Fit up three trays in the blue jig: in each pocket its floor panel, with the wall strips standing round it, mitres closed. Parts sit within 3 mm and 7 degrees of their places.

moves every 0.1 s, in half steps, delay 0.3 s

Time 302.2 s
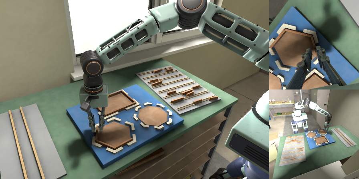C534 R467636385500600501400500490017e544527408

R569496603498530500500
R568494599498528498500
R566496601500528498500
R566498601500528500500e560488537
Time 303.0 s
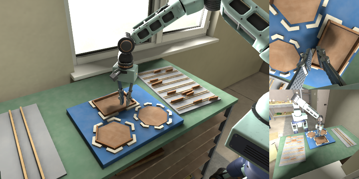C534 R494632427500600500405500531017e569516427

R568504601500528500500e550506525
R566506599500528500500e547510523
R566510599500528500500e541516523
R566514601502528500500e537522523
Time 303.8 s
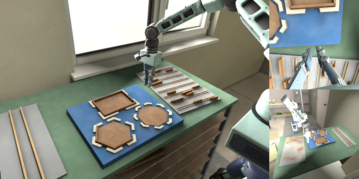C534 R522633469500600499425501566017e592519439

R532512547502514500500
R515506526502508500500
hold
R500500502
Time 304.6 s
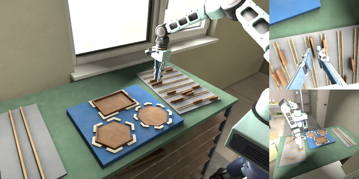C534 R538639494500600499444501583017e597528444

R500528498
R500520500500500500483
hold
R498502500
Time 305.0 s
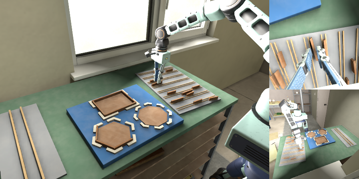C534 R538641494500600499444501583017e597529444

hold
R500500500
hold
R500498500
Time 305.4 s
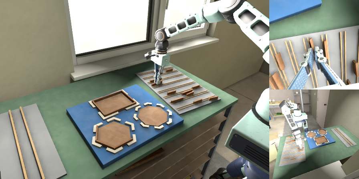C534 R538644494500600499444501583006e596531445

R500490500
R500480500
R500466498
R495456493
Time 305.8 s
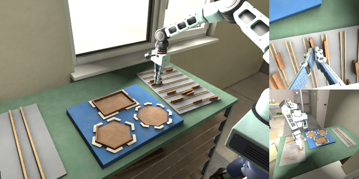C534 R538644494500600499444500583005e596531445

R486454478e504470489
R472460459e495468487
R455474435500498500500e482464481
R439486416e469468477
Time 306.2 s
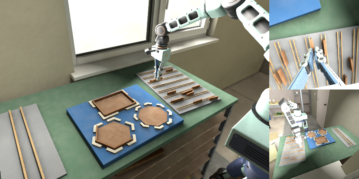C534 R537636493500600500444500583005e597526443

R433494405e461472475
R430496402e454476474
R430496402498498498500e454482474
R430496402e452484473
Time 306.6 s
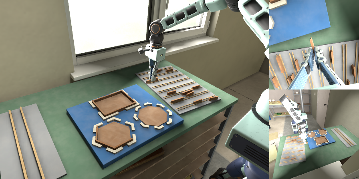C534 R528631480500600500443500582005e594518439

R430494400e449484469
R430494402e449490469
R430498400500498500500e449496467
R430500402
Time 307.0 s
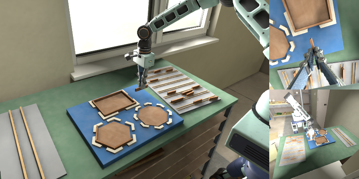C534 R513630458501600500442501582005e583514433

R430502404
R430506402498500502500
R430510402498498502500
R432514401
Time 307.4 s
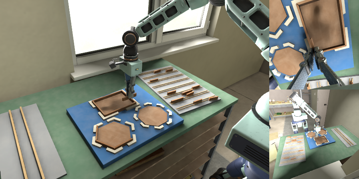C534 R496629433501600500442501581005e571512425

R435514409
R444514419e450526465
R460512443e465522476
R475508464e479514484
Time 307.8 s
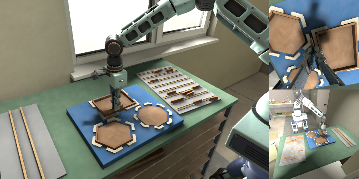C534 R481632411501600500441501581005e557515416

R487502486
R497500496
hold
hold
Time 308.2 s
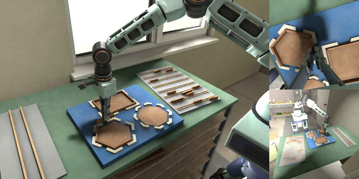C534 R473634401501600500441501581005e548520409

R503504504
R503508506502498500500
R503514504
R500518498
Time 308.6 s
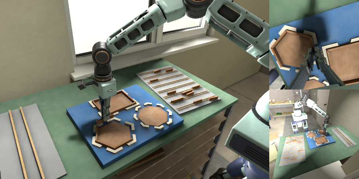C534 R473634400500600500441501581005e548520409

R499518494
R499516494
R498510498
R498504502
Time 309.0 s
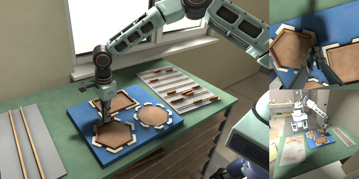C534 R473637401501600500440500580005e548521409

R499504504
R500506502
R500506500
R500506500500500500500
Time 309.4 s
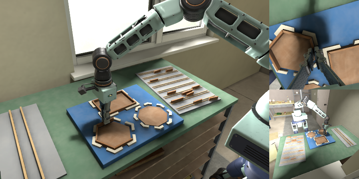C534 R473639400501600500440500580005e547523409

hold
hold
hold
R500500500500500500511
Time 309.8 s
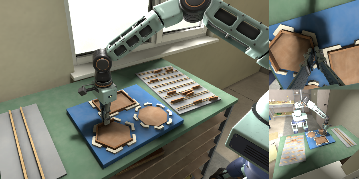C534 R473640400501600500440500580005e546523409

hold
hold
hold
R500498500
R500492500
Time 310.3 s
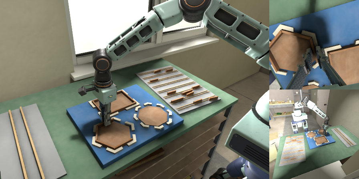C534 R473640400501600500440500580015e546523409

R502482502
R509472504
R523470514
R546476526500502500500
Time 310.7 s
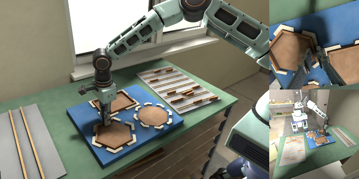C534 R473640400501600500440500580017e547523409

R569484540500504500500
R588492552500504500500e564458536
R599494560500504498500e573460539
R603494559498506498500
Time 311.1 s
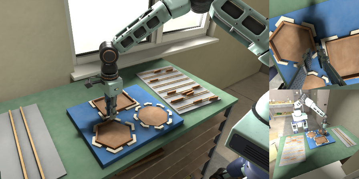C534 R480633405500600501441500581017e552516411

R603496559
R606496561500504498500
R604496561500506498500
R601498558
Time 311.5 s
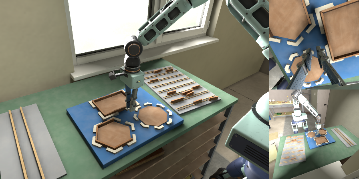C534 R502632417500600500444500583017e567507419

R601502560500504500500e573482518
R603508559500506500500e573488518
R603512559500506498500e568492515
R603516559500504498500e564498514
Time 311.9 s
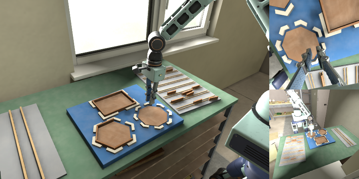C534 R525632431500600500447500585017e584499422

R599520558500504498500e560502515
R587522550e552508516
R569520540502504500500
R546514528
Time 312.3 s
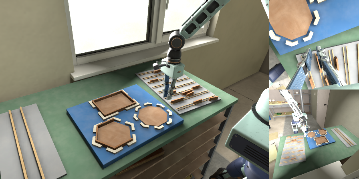C534 R548635444500600500450500587017e600497426

R525508515
R509504506500500498500
hold
hold
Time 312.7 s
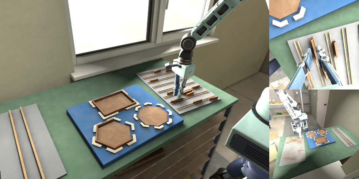C534 R561638452500600500452500588017e609499429

hold
R500514500
R500528500
R500528500
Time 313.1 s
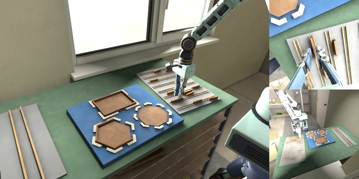C534 R561639453500600500452500588017e610499429

R500518500500500500483
R500508500
hold
hold
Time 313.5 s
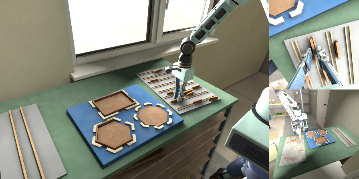C534 R561643453501600500452501588017e608502431

hold
hold
hold
R500492500
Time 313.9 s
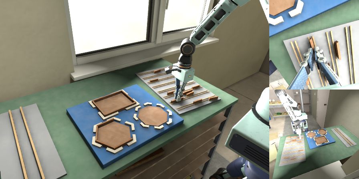C534 R561644453501600500452501588006e607502432

R500480500
R500464498500502500500
R495454495500504500500
R479454486500508500500
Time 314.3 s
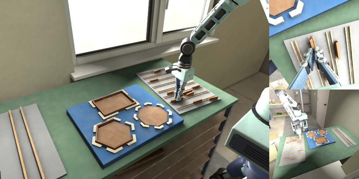C534 R561643453501600500452500588005e607502431

R460460471500514500500
R434474454500524500500
R413486441500530500500e437492482
R404492435498534500500
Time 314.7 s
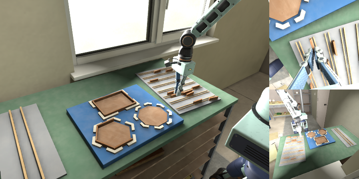C534 R558633450500600500456500590005e609496426

R401494432498536500500
R403496431500536500500
R399496430500536502500
R401498430498536502500
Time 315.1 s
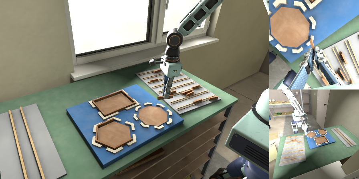C534 R540630437501600500478500598005e596493422

R401500430498536500500
R402506434500536500500e425524470
R402512434500536502500e427530469
R408516436500534502500e430530467
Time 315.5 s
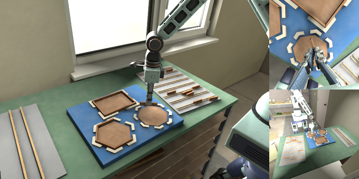C534 R517630421501600499506500600005e578495415

R424516445500528502500
R444514462500520502500
R465510476500514502500
R484504489
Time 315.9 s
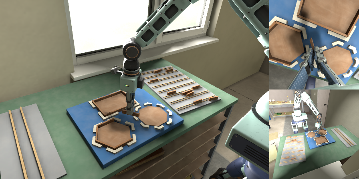C534 R497632407501600500532500595005e562501407

hold
hold
hold
R502504500
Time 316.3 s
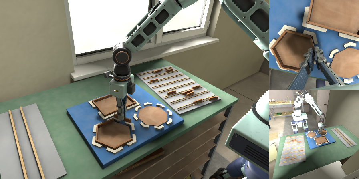C534 R490634402501600500540500592005e555505403

R502508500500498498500
R502514500
R498518500
R498518500
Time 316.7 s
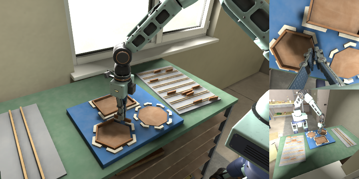C534 R491635402501600500540500592005e555505403

R498516498
R498510500
R501504504
R501502504
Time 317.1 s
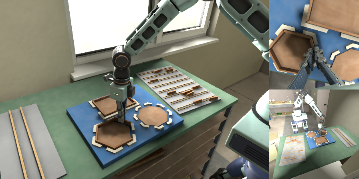C534 R490638402501600500539500592005e553507404

R500506502
R500508500
R500506500
hold
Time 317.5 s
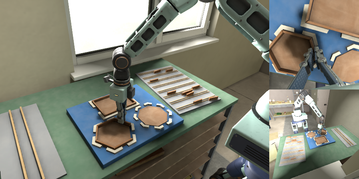C534 R490639402501600499539500592005e552508404

hold
R500500500500500500511
hold
hold
hold
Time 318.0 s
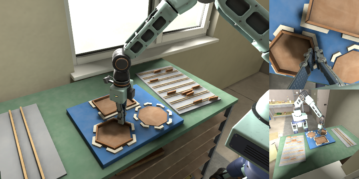C534 R490640402501600500539500592005e552509404

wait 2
R500498500
R500492500
R504482501
R509472506500498500500
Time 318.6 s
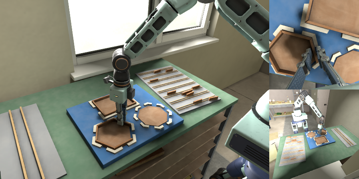C534 R490640402501600500539500592017e552509404

R524470520500492500500
R546476538500484500500
R568484554500478500497
R586492567500472500500e565476542
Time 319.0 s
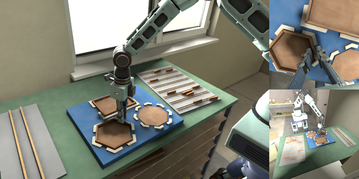C534 R491637403501600500539500592017e554506404

R594496573500470500500e572482547
R599496579500468498500
R599496579500468498500
R596496577500470500500
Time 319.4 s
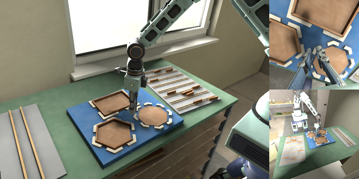C534 R505633414500600500524500597014e566500410

R596496577500470500500
R596498575500468498500
R598504577502468498500
R596508575502468500500e579508529
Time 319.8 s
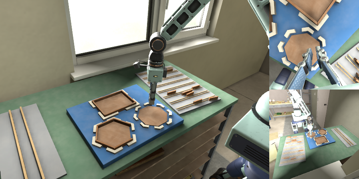C534 R527632432500600500500500600014e583496419

R596512577500468500500
R596516577500470500500
R589520572502470500500
R584522565502472498500
